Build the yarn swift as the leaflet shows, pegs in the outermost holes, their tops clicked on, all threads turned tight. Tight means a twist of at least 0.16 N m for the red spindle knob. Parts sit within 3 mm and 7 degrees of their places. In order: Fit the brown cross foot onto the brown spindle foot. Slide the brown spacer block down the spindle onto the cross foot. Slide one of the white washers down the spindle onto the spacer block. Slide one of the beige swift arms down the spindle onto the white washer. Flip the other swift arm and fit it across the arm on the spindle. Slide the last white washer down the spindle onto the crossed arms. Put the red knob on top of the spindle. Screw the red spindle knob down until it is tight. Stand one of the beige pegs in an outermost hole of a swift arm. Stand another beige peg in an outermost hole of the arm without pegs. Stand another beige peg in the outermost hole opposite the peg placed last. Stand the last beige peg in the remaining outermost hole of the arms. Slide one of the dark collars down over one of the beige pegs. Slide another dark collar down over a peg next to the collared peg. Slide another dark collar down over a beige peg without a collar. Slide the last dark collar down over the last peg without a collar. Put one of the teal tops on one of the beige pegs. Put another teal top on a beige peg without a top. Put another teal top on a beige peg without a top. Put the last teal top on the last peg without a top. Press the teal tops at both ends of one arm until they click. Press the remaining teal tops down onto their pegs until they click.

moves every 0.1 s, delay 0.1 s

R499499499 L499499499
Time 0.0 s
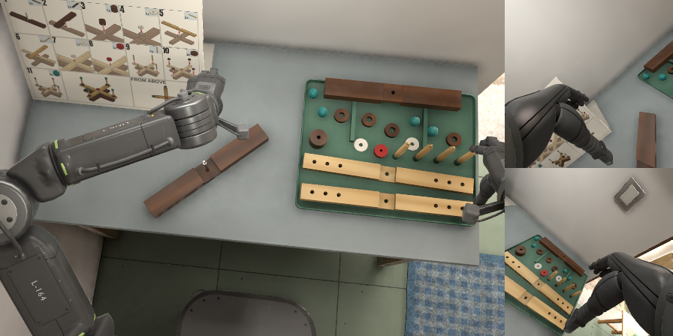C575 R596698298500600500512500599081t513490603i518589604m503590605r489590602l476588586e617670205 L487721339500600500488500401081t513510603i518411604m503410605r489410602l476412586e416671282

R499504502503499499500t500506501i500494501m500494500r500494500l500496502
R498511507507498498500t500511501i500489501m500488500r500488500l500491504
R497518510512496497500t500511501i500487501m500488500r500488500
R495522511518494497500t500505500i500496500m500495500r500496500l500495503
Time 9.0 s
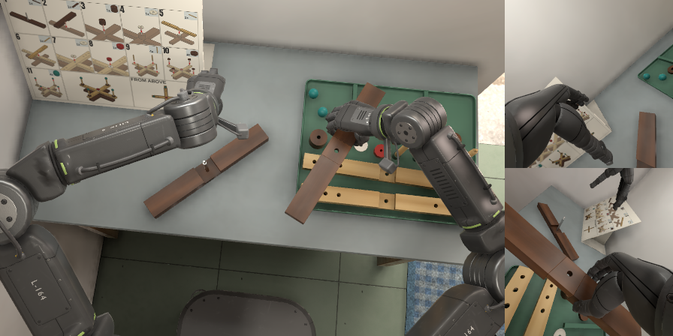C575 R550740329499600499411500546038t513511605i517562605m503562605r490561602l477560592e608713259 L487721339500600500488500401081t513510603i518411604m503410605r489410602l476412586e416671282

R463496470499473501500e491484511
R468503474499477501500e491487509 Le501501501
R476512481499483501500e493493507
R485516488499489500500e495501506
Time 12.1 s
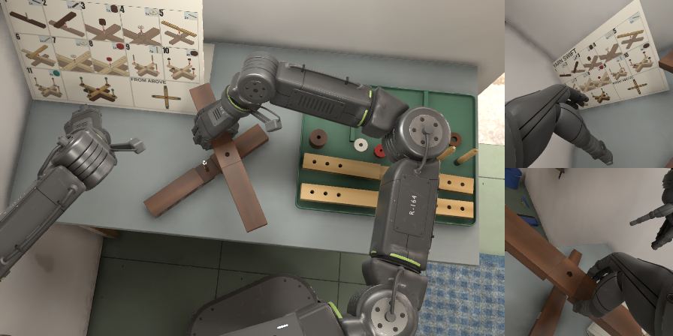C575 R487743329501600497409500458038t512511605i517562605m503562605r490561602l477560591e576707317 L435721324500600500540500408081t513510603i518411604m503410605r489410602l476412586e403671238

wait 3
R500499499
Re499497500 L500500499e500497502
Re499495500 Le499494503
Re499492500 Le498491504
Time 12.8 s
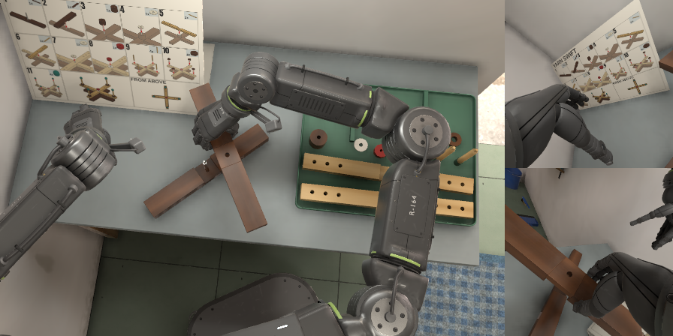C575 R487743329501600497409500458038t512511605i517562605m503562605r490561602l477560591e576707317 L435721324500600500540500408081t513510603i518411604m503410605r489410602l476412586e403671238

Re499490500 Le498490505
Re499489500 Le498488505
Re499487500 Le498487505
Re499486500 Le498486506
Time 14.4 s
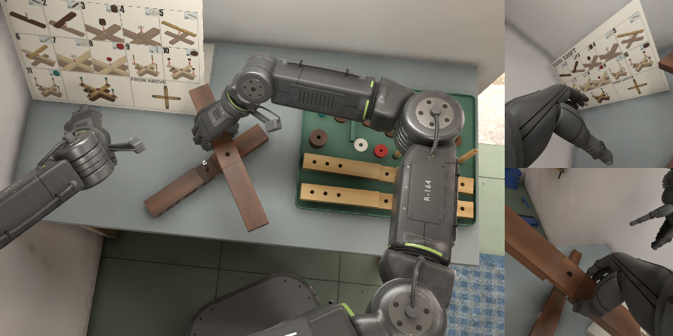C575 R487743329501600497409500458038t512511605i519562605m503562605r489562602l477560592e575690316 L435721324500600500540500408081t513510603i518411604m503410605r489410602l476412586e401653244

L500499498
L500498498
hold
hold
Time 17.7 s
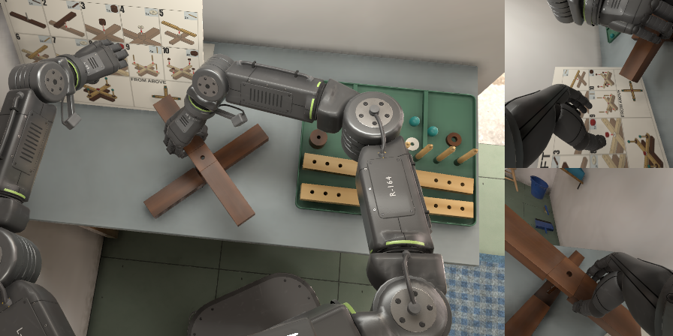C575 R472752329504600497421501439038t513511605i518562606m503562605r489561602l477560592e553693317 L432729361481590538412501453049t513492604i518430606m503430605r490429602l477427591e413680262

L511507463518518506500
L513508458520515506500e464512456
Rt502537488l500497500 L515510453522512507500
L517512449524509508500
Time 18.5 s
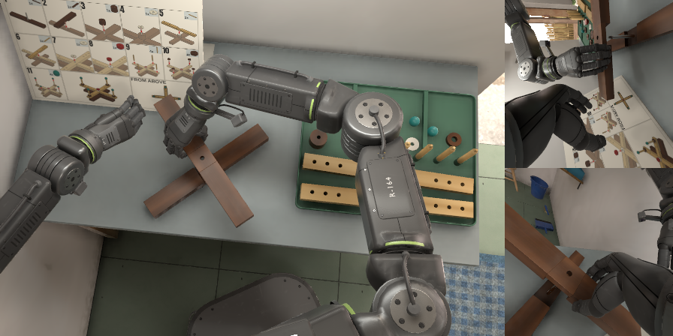C575 R472752329504600497421501439038t514511605i518562606m504561605r489561602l477560592e553693317 L439734338483561577402498479050t513492604i518430606m503430605r490429602l477427591e392686236

L509514487508505501500
hold
L503503497
hold
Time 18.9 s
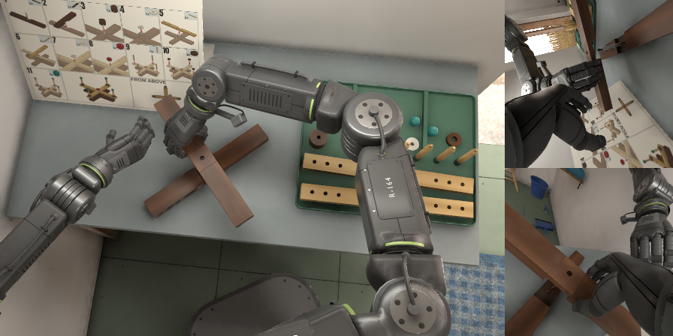C575 R472752329504600497421501439038t514511605i518562606m504561605r489561602l477560592e553693317 L442739332486551585401498485050t513492604i518430606m503430605r490429602l477427591e391692230

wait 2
Rt500537488l501497500
hold
L502499498
R501499500 L503498498
Ri498480494l500498500
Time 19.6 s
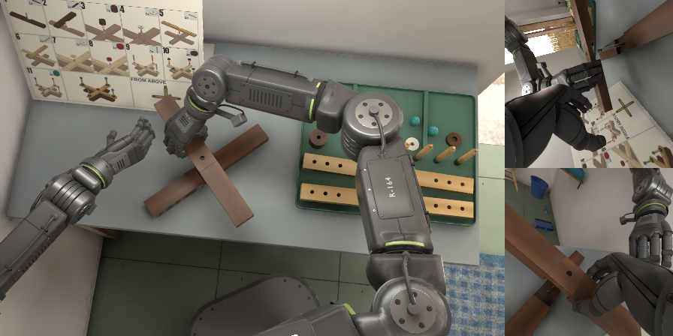C575 R472752329504600497421501439038t514511605i518562606m504561605r489561602l478560592e553693317 L442739332486551585401498485050t513492604i518430606m503430605r490429602l477427591e391692230

hold
hold
R501503499499499500500
R502507499499498500500
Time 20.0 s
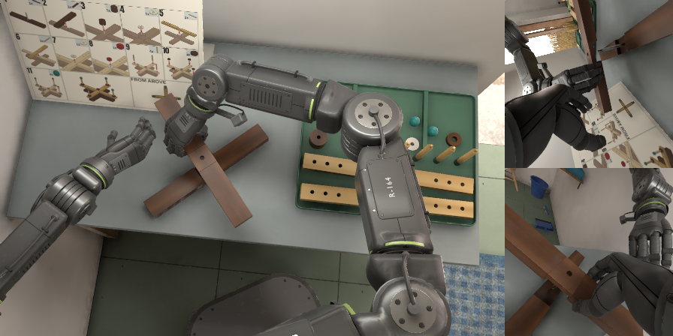C575 R472753330504600497421501439038t514511605i516562605m503561605r489561602l477560592e553693317 L443739332486551585401498485050t513492604i518430606m503430605r490429602l477427591e391692230

R502513499499497500500
R501516499
R501516498
R500513499t499537488
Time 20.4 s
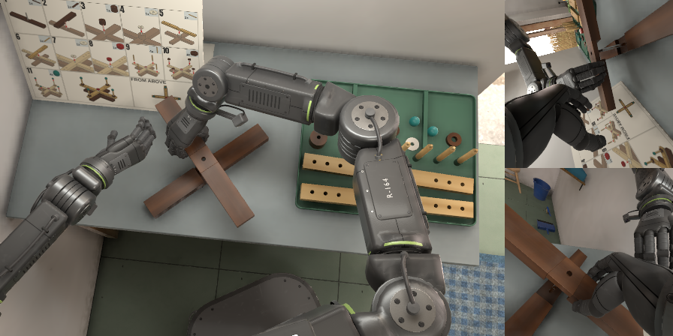C575 R473756330504600496422500437038t514511605i516562605m503561605r489561602l477560592e552695316 L443739332486551585401498485050t513492604i518430606m503430605r490429602l477427591e391692230

hold
R501503499
R501500499
hold
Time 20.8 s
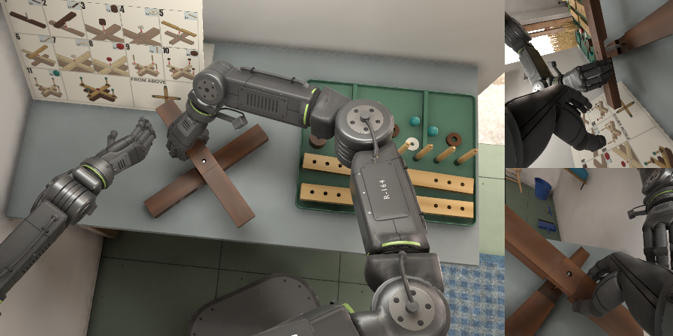C575 R472760330504600496422500437038t513511605i516562605m503561605r489561602l477560592e551697315 L443739332486551585401498485050t513492604i518430606m503430605r490429602l477427591e391692230

hold
R501500499498500499500
R501501499497499498500t499537488i501480494l499499500
R500502498497499498500
R500502499
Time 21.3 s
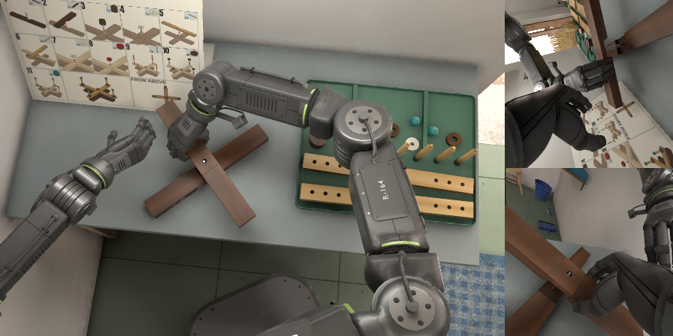C575 R473760329505600494423500437038t513511605i517562605m503561605r489561602l477560592e550698315 L443739332486551585401498485050t513492604i518430606m503430605r490429602l477427591e391692230

R501502499
R501501499
hold
hold
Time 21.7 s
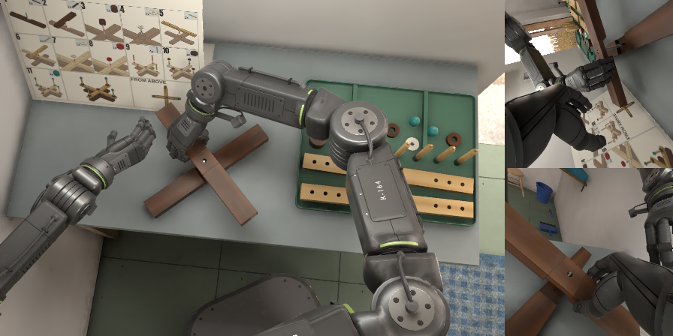C575 R472761329506600493423500436038t512511605i517562605m503562605r489561602l477561592e549698315 L443739332486551585401498485050t513492604i518430606m503430605r490429602l477427591e391692230

R501498499
R501496499
R501494499
R501494499
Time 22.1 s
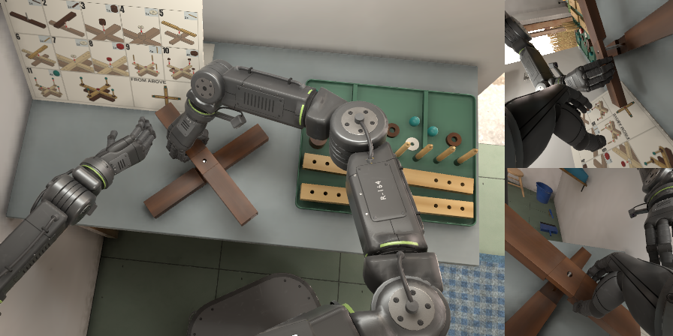C575 R472761329506600493423500436038t512511605i517562605m503561605r489561602l477561592e549698315 L443739332486551585401498485050t513492604i518430606m503430605r490429602l477427591e391692230

hold
hold
hold
hold
R501499499500502500500
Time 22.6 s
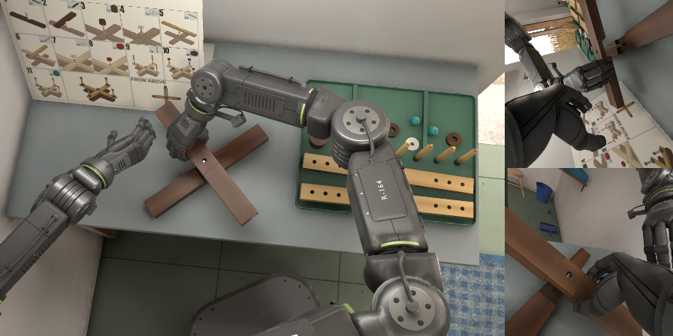C575 R472760329506600493423500436038t512511605i517562605m503561605r489561602l477561592e549698315 L443739332486551585401498485050t513492604i518430606m503430605r490429602l477427591e391692230

R501501499501503501500
R501502499
R501503499
hold
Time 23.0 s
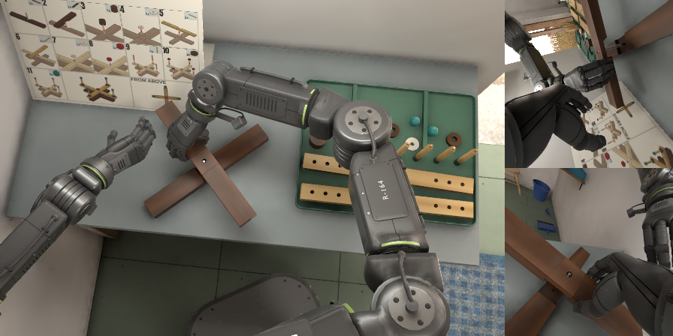C575 R472760329505600494421500438038t512511605i517562605m503561605r489561602l477561592e550698315 L443739332486551585401498485050t513492604i518430606m503430605r490429602l477427591e391692230

hold
hold
hold
Rt501537488i500481495l501497499
R501498498
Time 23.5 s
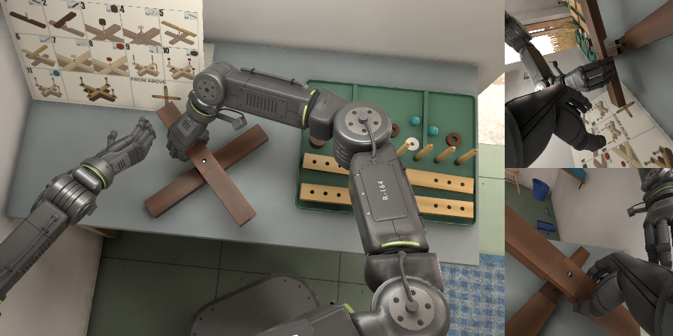C575 R472761329505600494421500438038t512511605i518562605m503561605r489561602l476561592e550698315 L443739332486551585401498485050t513492604i518430606m503430605r490429602l477427591e391692230

R501497498
R501495499
R501494499
R501494499
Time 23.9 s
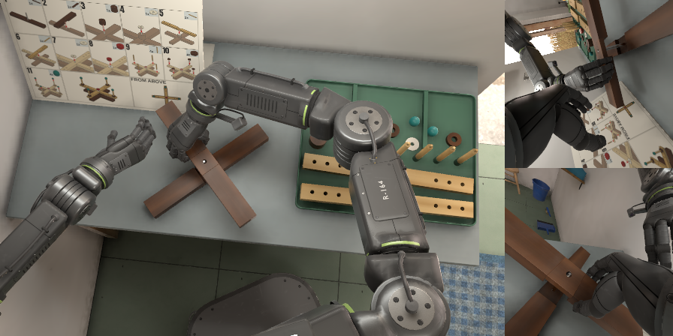C575 R472760329505600494421500438038t513511605i518562606m504561605r489561602l477560591e551698315 L443739332486551585401498485050t513492604i518430606m503430605r490429602l477427591e391692230

hold
hold
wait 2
R501500499500501500500
R501502499
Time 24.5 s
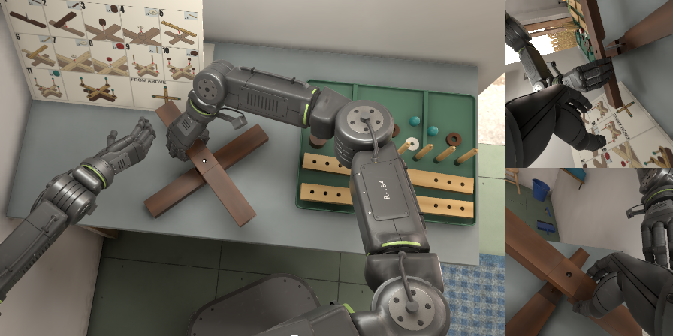C575 R472759329504600494421500438038t512511605i518562606m504561605r489561602l477560591e551698315 L443739332486551585401498485050t513492604i518430606m503430605r490429602l477427591e391692230

R501503499
R501504499
hold
hold
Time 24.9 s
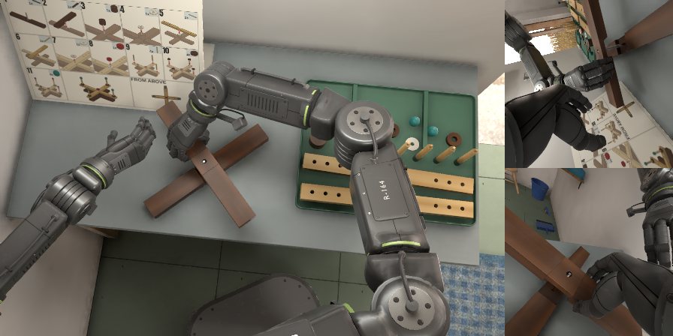C575 R473761329504600494421500439038t513511605i518562606m504561605r489561602l477560591e551698315 L443739332486551585401498485050t513492604i518430606m503430605r490429602l477427591e391692230

Rt502537488l499498500
hold
hold
R501504499e496499500
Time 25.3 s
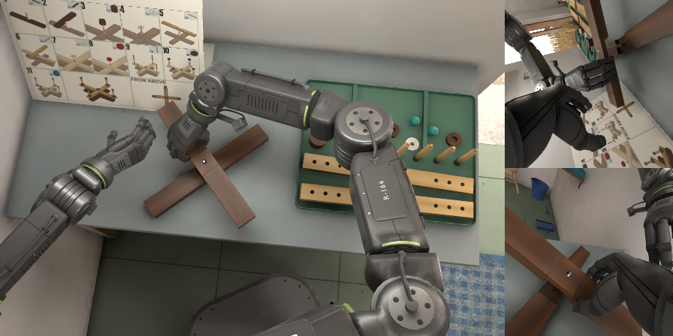C575 R473761329504600494421500439038t513511605i518562606m504561605r489561602l477560591e551699315 L443739332486551585401498485050t513492604i518430606m503430605r490429602l477427591e391692230

R501510499501500499500
R500518499
R500524499
R500523499
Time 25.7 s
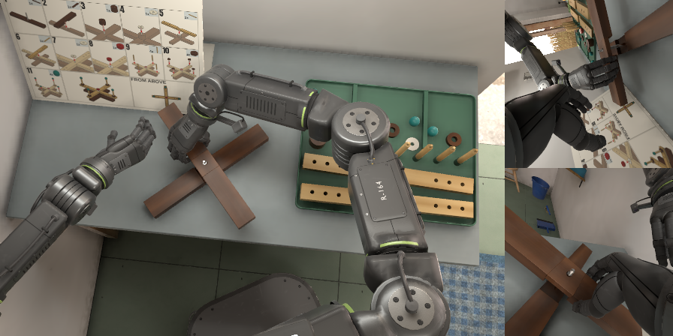C575 R472765329505600495421501439038t513511605i518562606m504561605r489561602l477560591e550699315 L443739332486551585401498485050t513492604i518430606m503430605r490429602l477427591e391692230

R501519499
R501511499
R501506499
hold
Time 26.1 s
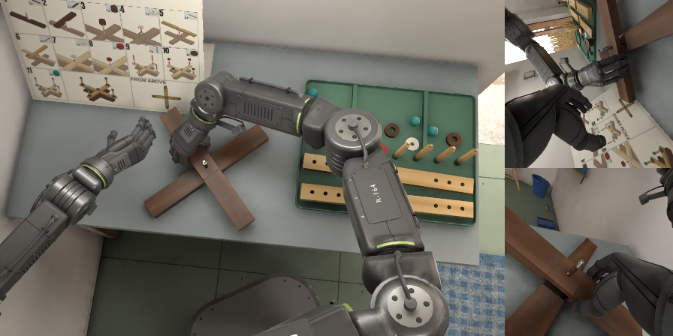C575 R472771329505600495421501439038t513511605i518562606m504561605r489561602l477560591e548702313 L443739332486551585401498485050t513492604i518430606m503430605r490429602l477427591e391692230

hold
hold
Ri499481494l501497500
hold
R501500499499499500500
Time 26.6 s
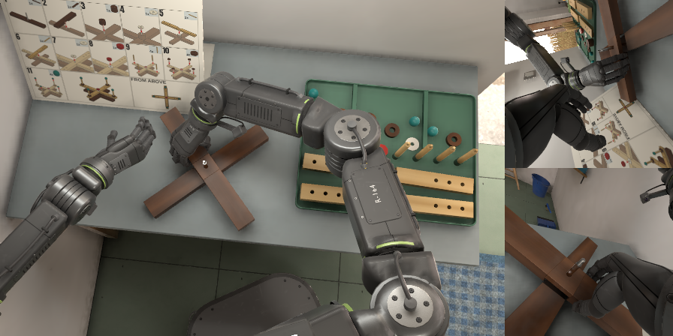C575 R472771329505600495421501439038t513511605i518562605m504561605r489561602l477560591e547703313 L443739332486551585401498485050t513492604i518430606m503430605r490429602l477427591e391692230

R501502499
R501504499499498500500
R501505499
R501506499
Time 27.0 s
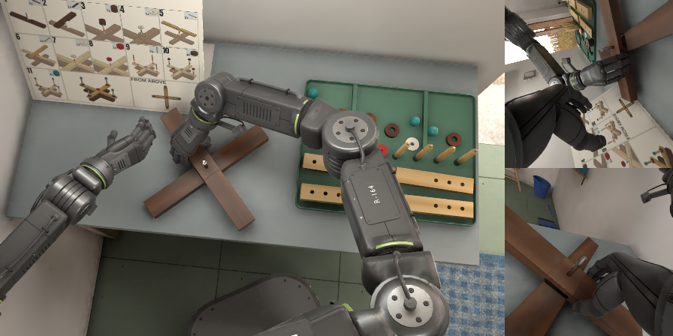C575 R472772330505600494422501438038t513511605i518562605m504561605r489561602l477560592e547703313 L443739332486551585401498485050t513492604i518430606m503430605r490429602l477427591e391692230

R501506498
R501507498
R501507499
R501506499
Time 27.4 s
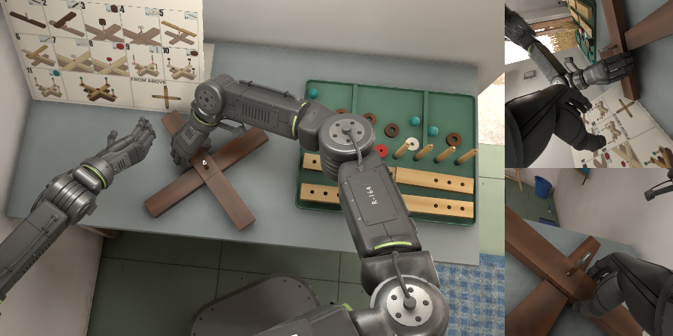C575 R472775329505600494422500437038t513511605i518562605m504561605r489561602l477560592e545705312 L443739332486551585401498485050t513492604i518430606m503430605r490429602l477427591e391692230

R501507499
R501498499
hold
hold
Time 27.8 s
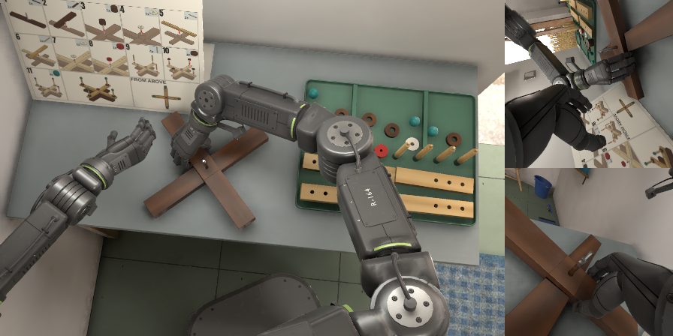C575 R472775329505600494422501438038t513511605i518561605m504561605r489561602l477559592e545705312 L443739332486551585401498485050t513492604i518430606m503430605r490429602l477427591e391692230

Ri499481495l499499500
hold
hold
R501498499501500501500
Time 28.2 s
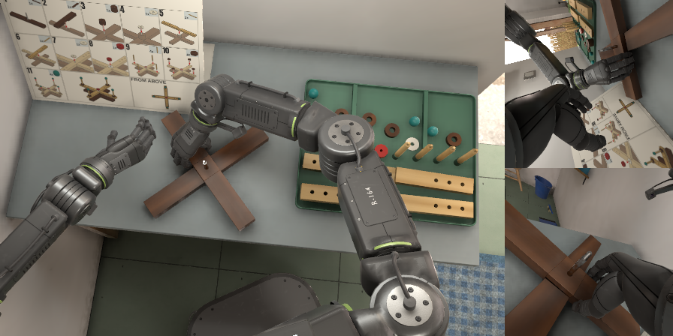C575 R472775329505600494422501438038t513511605i517562605m503561605r489561602l477560592e545705312 L443739332486551585401498485050t513492604i518430606m503430605r490429602l477427591e391692230

R501497498503500502500
R501496498504500502500
R501495498504500502500
Rt500537488l501498500
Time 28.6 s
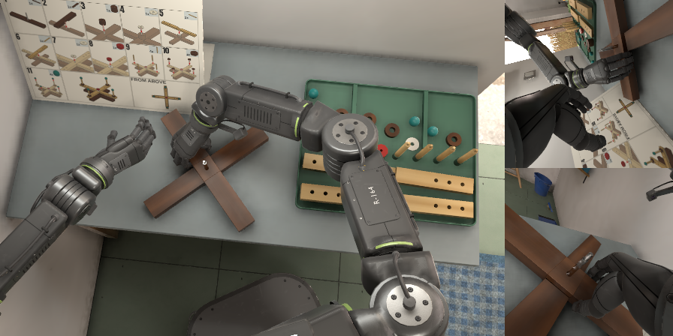C575 R472774329504600497422501438038t513511605i517562605m503561605r489561602l477560592e547705312 L443739332486551585401498485050t513492604i518430606m503430605r490429602l477427591e391692230

hold
hold
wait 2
R501500500497500499500
R501502500495500498500
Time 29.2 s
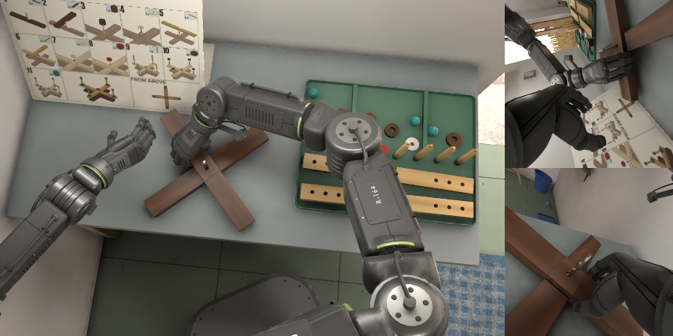C575 R472774329503600499422501437038t513511605i517562605m503561605r489561602l477560592e548704312 L443739332486551585401498485050t513492604i518430606m503430605r490429602l477427591e391692230

R501503500
R501504499
R500505499
R501505499
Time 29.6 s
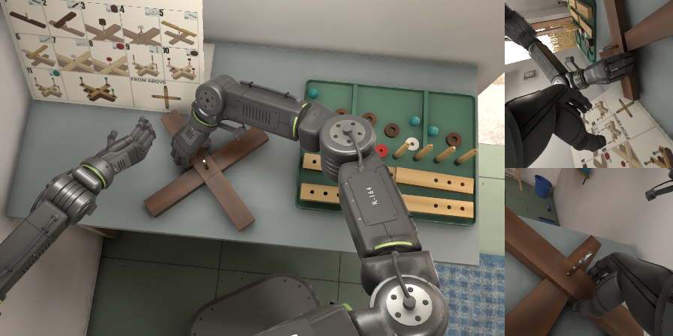C575 R472775329504600495422500437038t513511605i517562605m503561605r489561602l477560592e546705312 L443739332486551585401498485050t513492604i518430606m503430605r490429602l477427591e391692230

R501505499
R501504499
hold
R501499499
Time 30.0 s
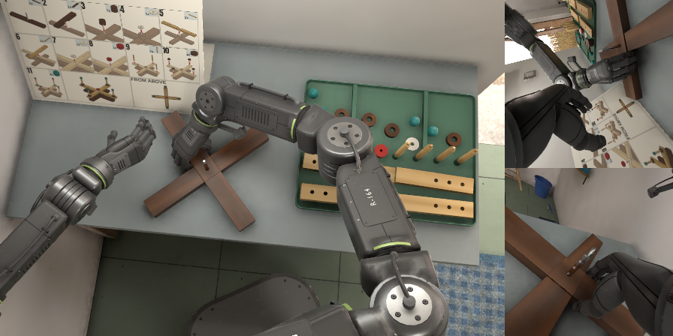C575 R472777329504600494422500437038t513511605i517562605m503561605r489561602l477560592e545706311 L443739332486551585401498485050t513492604i518430606m503430605r490429602l477427591e391692230

hold
R501496499
hold
hold
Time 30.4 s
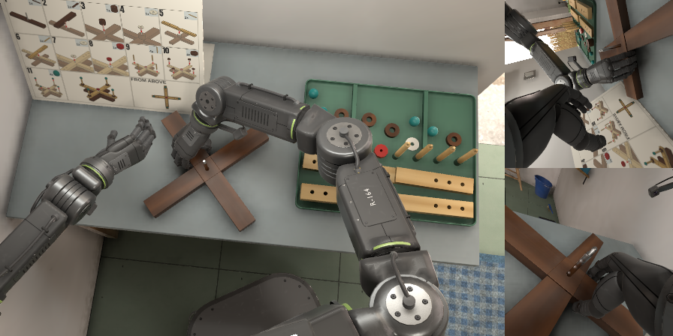C575 R472777329505600494422500437038t513511605i517562605m503561605r489561602l477560592e545706311 L443739332486551585401498485050t513492604i518430606m503430605r490429602l477427591e391692230

hold
R501497499499500499500
Rt499537488l499498500
R500497499
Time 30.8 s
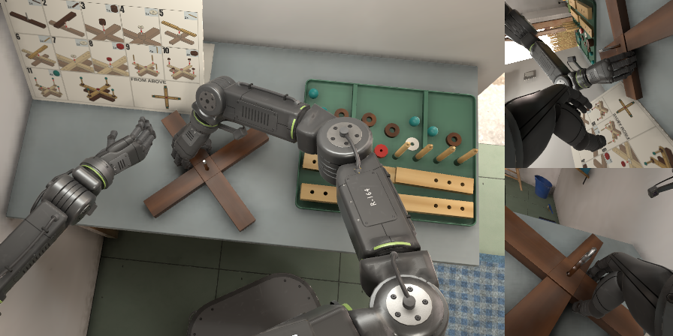C575 R472777329505600494422500437038t513511605i517562605m503561605r489561602l477560592e545706311 L443739332486551585401498485050t513492604i518430606m503430605r490429602l477427591e391692230

hold
hold
R501498499
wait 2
R501499499500500499500
R501501499
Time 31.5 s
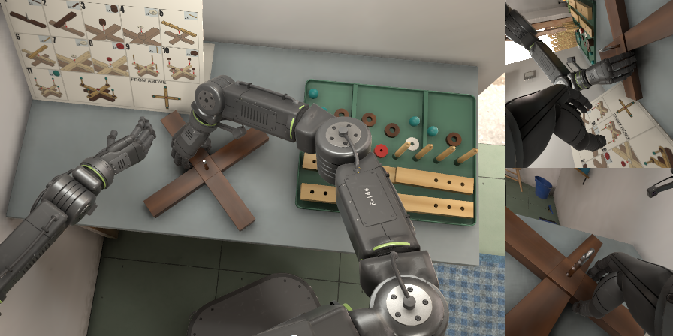C575 R472776329505600494422500437038t513511605i517562605m503561605r489561602l476560592e544706311 L443739332486551585401498485050t513492604i518430606m503430605r490429602l477427591e391692230

R501502499499501499500
R501503499
R501502499
R501501499500500500500
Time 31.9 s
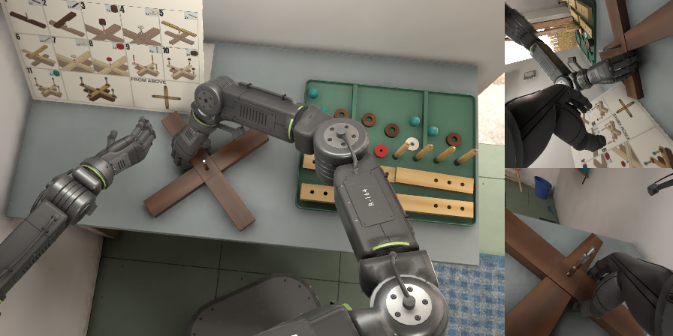C575 R472777329506600493422501438038t512511605i517562605m503561605r489561602l476560592e543706311 L443739332486551585401498485050t513492604i518430606m503430605r490429602l477427591e391692230

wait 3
Rt499520496i500490498m500494498r500498500l500499500
Rt499500500i500499500m500499500r500499500l501500500
Rt500499500i500501500m500501500r500501500l500501500
Rt500499500i500502500m500502500r500502500l500502500
Rt500499500i500502500m500502500r500503500l499503500
Rt500498500i500503500m500503500r500503500l500503500
Rt500495499i500507499m500508500r500508500l500512500
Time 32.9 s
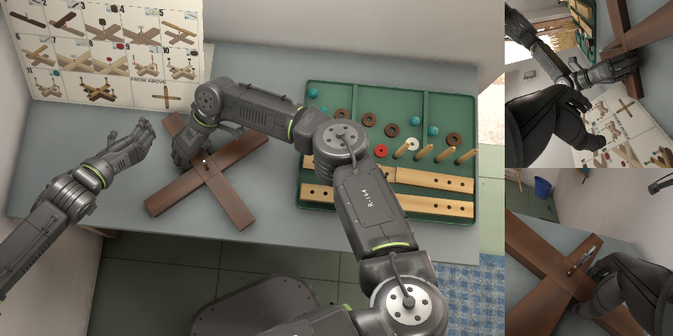C575 R472778329506600493422501438043t513508605i517564606m503564605r489563602l476562592e543707311 L443739332486551585401498485050t513492604i518430606m503430605r490429602l477427591e391692230

Rt500492500i500512500m500513501r500513500l501513500
Rt500494500i501510500m500510500l501510499
Rt500498500l500504499
Rl500503499
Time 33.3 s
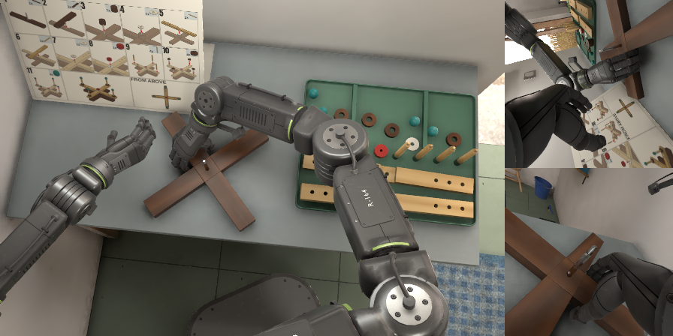C575 R472778329506600493422501438062t513501604i517575605m503575605r489575602l477576591e543707311 L443739332486551585401498485050t513492604i518430606m503430605r490429602l477427591e391692230

Rt500501500
R501495499
R501487499
R501481499
R501477499
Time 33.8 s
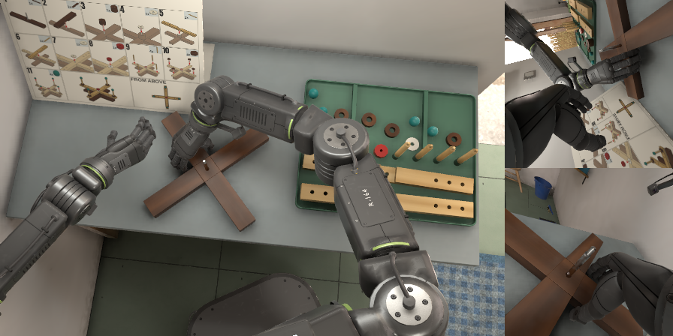C575 R472777329506600493422501438062t513501604i518577605m503576605r489577602l477579590e544706311 L443739332486551585401498485050t513492604i518430606m503430605r490429602l477427591e391692230

R501481499
R501487499
hold
hold
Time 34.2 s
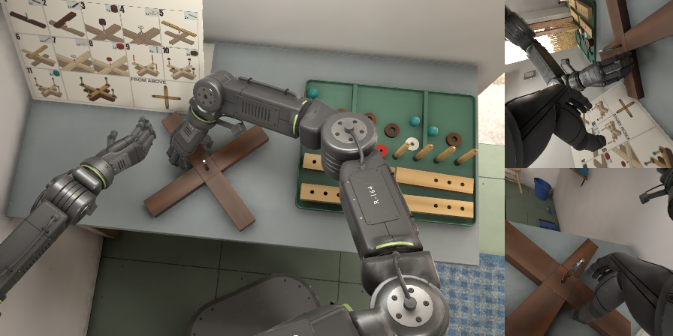C575 R472771329506600493422501438062t513501604i518577605m503576605r489577602l477579590e546704313 L443739332486551585401498485050t513492604i518430606m503430605r490429602l477427591e391692230

hold
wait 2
Re497497499 L501500499e501498502
R501500499e495495498 Le502496503
Re493493496 Le503493503
